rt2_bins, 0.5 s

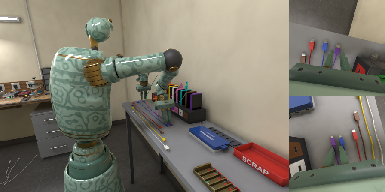R 448 -195 16, -1 -39 -92, -100 3 0, 17. L 468 258 36, 0 20 -98, 100 0 0, 21. Base. Camera 35 -956 406, 33 91 -26, 93 -35 -4

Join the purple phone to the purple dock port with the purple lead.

0 132 111 127 128 128 128 215 128 128 111 128 128 128 207 128 128 128
